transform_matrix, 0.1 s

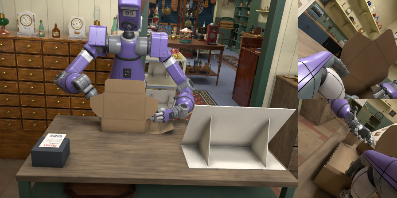R 457 -104 47, 0 5 -100, 5 100 5, 14, tips 15 31 123, 22 60 123, 4 60 123, -10 42 58. L 460 126 77, -3 -100 -8, -99 4 -13, 53, tips 18 -19 124, 21 -87 126, 7 -88 126, -10 -41 64. Base. Camera 1776 22 630, -94 7 -33, 5 100 7
right matrix: -0.999 0.049 0.003 0.457 0.049 0.998 0.051 -0.104 0.000 0.051 -0.999 0.047; gripper: 0.014; thumb: 0.015 0.031 0.123; index: 0.022 0.060 0.123; middle: 0.004 0.060 0.123; ring: -0.010 0.042 0.058
left matrix: -0.129 -0.991 -0.033 0.460 -0.079 0.044 -0.996 0.126 0.989 -0.126 -0.084 0.077; gripper: 0.053; thumb: 0.018 -0.019 0.124; index: 0.021 -0.087 0.126; middle: 0.007 -0.088 0.126; ring: -0.010 -0.041 0.064
base: 0.000 0.000 0.000

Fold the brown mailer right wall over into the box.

right matrix: -0.999 0.051 -0.001 0.457 0.051 0.997 0.062 -0.103 0.004 0.061 -0.998 0.045; gripper: 0.000; thumb: 0.016 0.048 0.118; index: 0.021 0.053 0.121; middle: 0.004 0.053 0.119; ring: -0.010 0.042 0.059
left matrix: -0.115 -0.993 -0.034 0.460 -0.083 0.043 -0.996 0.126 0.990 -0.112 -0.088 0.073; gripper: 0.051; thumb: 0.016 -0.019 0.124; index: 0.021 -0.086 0.126; middle: 0.004 -0.085 0.126; ring: -0.010 -0.041 0.063
